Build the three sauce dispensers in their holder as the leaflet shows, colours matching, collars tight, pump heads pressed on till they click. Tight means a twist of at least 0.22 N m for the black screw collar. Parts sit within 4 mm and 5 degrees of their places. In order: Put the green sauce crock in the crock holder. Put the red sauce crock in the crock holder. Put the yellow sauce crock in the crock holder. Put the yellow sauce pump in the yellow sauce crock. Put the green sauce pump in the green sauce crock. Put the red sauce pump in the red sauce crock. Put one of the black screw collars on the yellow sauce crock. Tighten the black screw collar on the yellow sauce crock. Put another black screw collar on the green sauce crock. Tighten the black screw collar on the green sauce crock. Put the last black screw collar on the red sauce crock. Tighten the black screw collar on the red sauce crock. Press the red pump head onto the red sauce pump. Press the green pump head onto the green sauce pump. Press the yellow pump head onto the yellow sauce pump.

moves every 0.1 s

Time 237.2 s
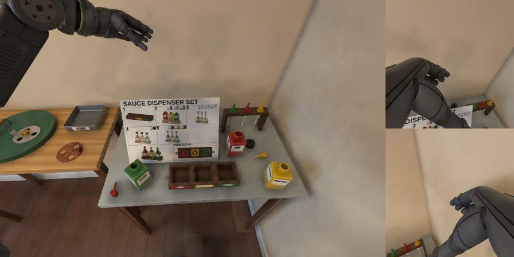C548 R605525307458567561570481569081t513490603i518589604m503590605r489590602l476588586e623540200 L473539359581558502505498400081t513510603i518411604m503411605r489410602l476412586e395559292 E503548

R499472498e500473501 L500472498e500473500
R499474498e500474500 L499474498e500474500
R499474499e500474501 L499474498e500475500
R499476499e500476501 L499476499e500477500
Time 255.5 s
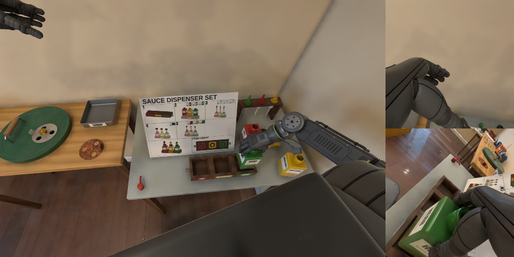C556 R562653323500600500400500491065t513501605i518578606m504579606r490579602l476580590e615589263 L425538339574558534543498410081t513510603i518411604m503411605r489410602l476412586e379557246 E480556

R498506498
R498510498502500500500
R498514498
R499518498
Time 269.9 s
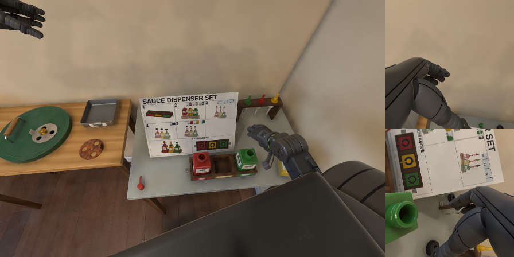C556 R571647332533591523445499583081t512489603i518585605m504590605r490590602l476587586e589612232 L425538339574558534543498410081t513510603i518411604m503411605r489410602l476412586e379557246 E480556

R576505478500539499500
R575507476499539499500e480504482
R572508476499537499500e490501489
R563511479499532500500e493501494
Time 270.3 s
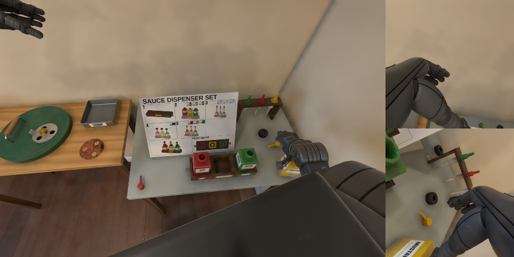C556 R596648325539592507486499599081t512489603i518585605m504590605r490590602l476587586e583613225 L425538340574558534543498410081t513510603i518411604m503411605r489410602l476412586e379557247 E480556

R553513483500526500500e499500498
R537514488500519500500e501499500
R523513492500512499500e504498500
R511509495
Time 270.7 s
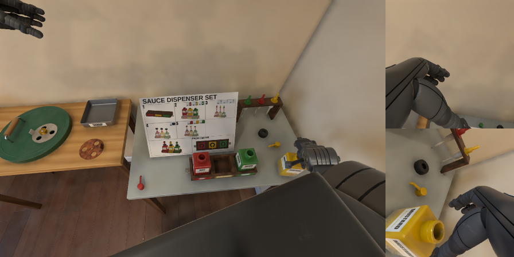C556 R610653320539592496510499599081t512489603i518585605m504590605r490590602l476587586e583612224 L425538340574558534543498410081t513510603i518411604m503411605r489410602l476412586e379557246 E480556

hold
hold
hold
R500503500
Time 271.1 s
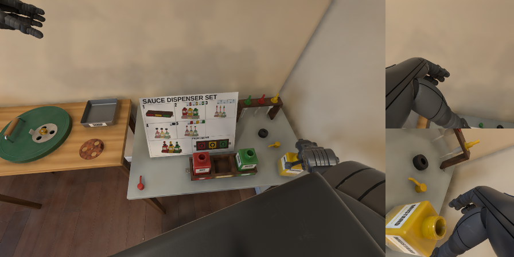C556 R611654320540592496512499599081t512489603i518585605m504590605r490590602l476587586e583612224 L425538340574558534543498410081t513510603i518411604m503411605r489410602l476412586e379557246 E480556

R500508500
R500516500
R500523499
R499528499
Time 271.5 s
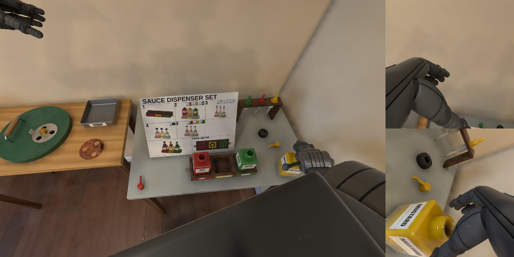C556 R611660320540592495512500599081t512489603i518585605m504590605r490590602l476587586e582613225 L425538340574558534543498410081t513510603i518411604m503411605r489410602l476412586e379557246 E480556

R499529499499500500500e498503504
R499524499e503500504
R500517499e507497503
R500510499i500504499e505498501
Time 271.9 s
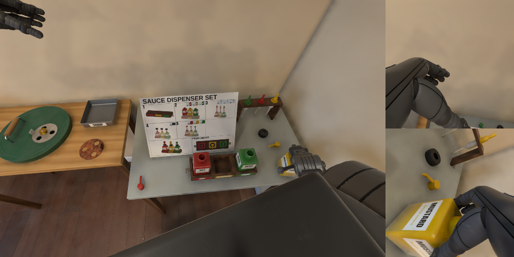C556 R611667320540591495512500599081t512489603i517587605m504590605r490590602l476587586e582614226 L425538340574558534543498410081t513510603i518411604m503411605r489410602l476412586e379557246 E480556

Ri500504499e503499500
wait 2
Rt501501500i501500500
hold
Ri500499501
hold
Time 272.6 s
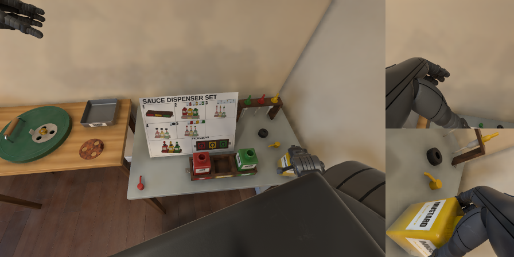C556 R610668320540592495512500599081t513490603i518590604m504590605r490590602l476587586e583613226 L425538340574558534543498410081t513510603i518411604m503411605r489410602l476412586e379557246 E480556

hold
hold
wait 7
Rt500510502m500495500r500495500l500496502
Rt500516502m500489500r500489500l501492504
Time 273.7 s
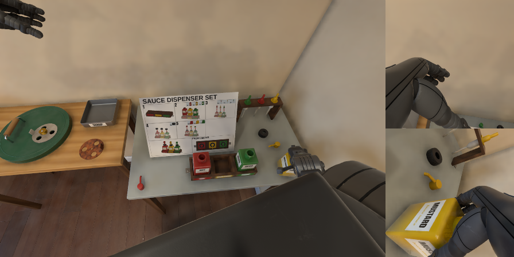C556 R611668320540592495512500599081t513491603i518589604m504589605r490589602l476586587e583613226 L425538339574558534543498410081t513510603i518411604m503411605r489410602l476412586e379557246 E480556

Rt499512501m500488500r500488500l501490505
Rt499500500m499488500r500488500l500495502
Rt500509501i500493502m500501500r500501500l499502499
Rt501524500i500485504m500499500
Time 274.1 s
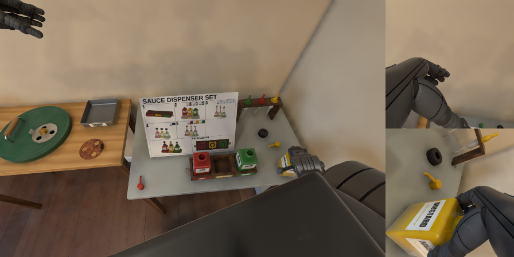C556 R610668320540592495512500599075t513496604i517589604m503578606r489578602l477578591e583613226 L425538340574558534543498410081t513510603i518411604m503411605r489410602l476412586e379557246 E480556

Rt502539497i500481504m500497500r500504500
Rt501537497m500494500r500498500
Rm500495500r500496500
R501500500
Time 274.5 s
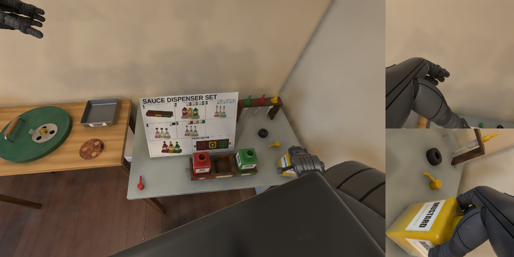C556 R611668320540592495512500599070t513500604i518587605m504578606r490579602l476582589e583613226 L425538340574558534543498410081t513510603i518411604m503411605r489410602l476412586e379557247 E480556

Rr500502500
hold
hold
R501493499i499483503r500498500
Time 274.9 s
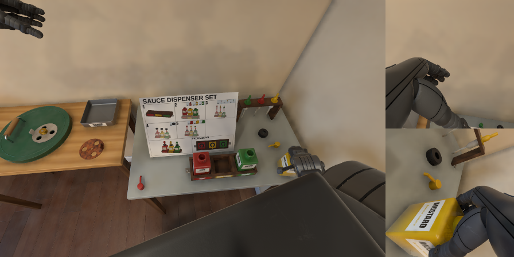C556 R611668320540592495512500599070t512500604i518587605m504578606r490581602l476582589e583613227 L425538340574558534543498410081t513510603i518411604m503411605r489410602l476412586e379557247 E480556

R501483499t503535497r500496500
R500466500
R499452500r500501500
R493440501500496500500r500503500
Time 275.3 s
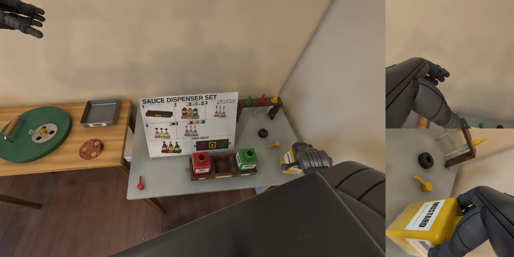C556 R610657320540592495512500599070t513500605i518587605m504578606r489580602l476582589e585611225 L425538339574558534543498410081t513510603i518411604m503411605r489410602l476412586e379557246 E480556

R485436505500490499500
R472441510500481499500r500499500
R460451517500472500500r500495500
R447462522500463500500
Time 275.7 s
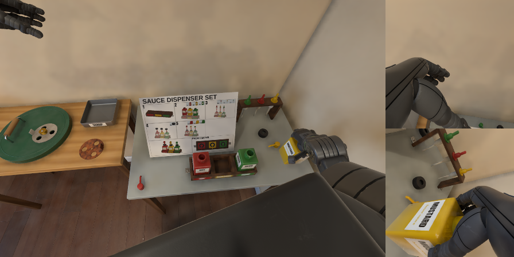C556 R601639325541591504490500599070t513500605i517587605m504578606r489579602l476582589e594605226 L425538340574558534543498410081t513510603i518411604m503411605r489410602l476412586e379557246 E480556

R438470526500457500500r500501500
R432475524500453500500
R431476519500451501500
R431476508500450501500
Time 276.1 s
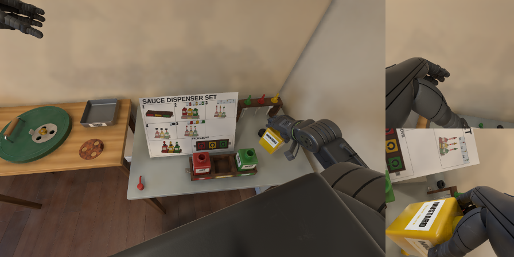C556 R579630333534591524441501580070t513500605i518587605m504578606r489580602l476582589e607597235 L425538339574558534543498410081t513510603i518411604m503411605r489410602l476412586e379557246 E480556

R431476496500450501500r500499500
R431476483500451501500
R431477473500451501500
R434481469500453501500
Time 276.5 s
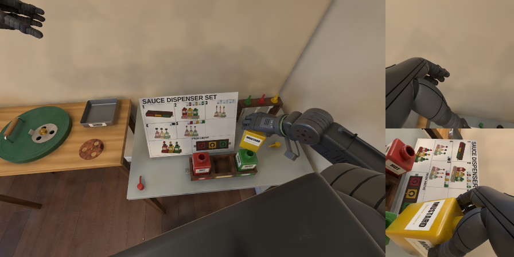C556 R556623329516591538407501536070t513500605i518587605m504578606r489580602l476582589e617585247 L425538339574558534543498410081t513510603i518411604m503411605r489410602l476412586e379557246 E480556

R439488469500456501500
R450504474499464501500t501535497i500484504r500501500
R462522479499472501500
R477544487500482501500
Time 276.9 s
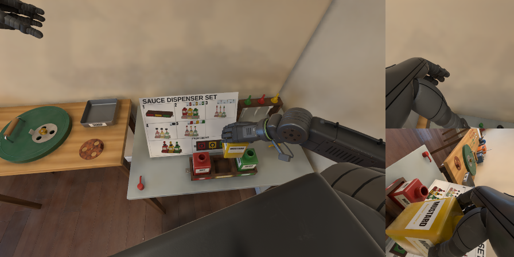C556 R539626321500591540400501497069t513501605i518587605m504579606r489581602l476582589e621577261 L425538339574558534544498410081t513510603i518411604m503411605r489410602l476412586e379557246 E480556

R488559492m499494500r500497500
R496565495500496501500
R499561496
R500548497r500500501
